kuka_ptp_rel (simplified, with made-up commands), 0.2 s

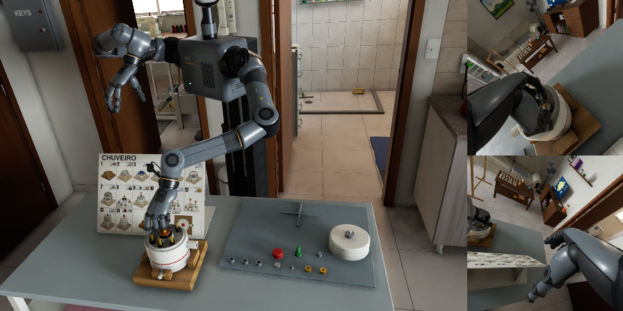R joints 93 48 -59 104 -111 94 -108, 505 24 1291, 0 0 -100, 100 0 0, 96, tips 17 -13 122, 29 106 123, 6 107 125, -18 107 121. L joints 33 53 -45 88 31 -60 66, 666 319 981, 0 -6 -100, -93 -36 2, 10, tips 17 -28 108, 26 -64 109, 6 -44 74, -13 -40 66. Torso joints 804. Camera 1138 1142 1717, -63 -61 -48, -66 74 -8

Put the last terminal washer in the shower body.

R: PTP_REL {A1 0.01, A2 0.01, A3 0.01, A4 0.06, A5 0.01, A6 0.03, A7 0.05}
L: PTP_REL {A1 0.06, A2 0.84, A3 0.66, A4 1.55, A5 0.65, A6 -1.20, A7 -0.10}
L: GRIP(10.0)
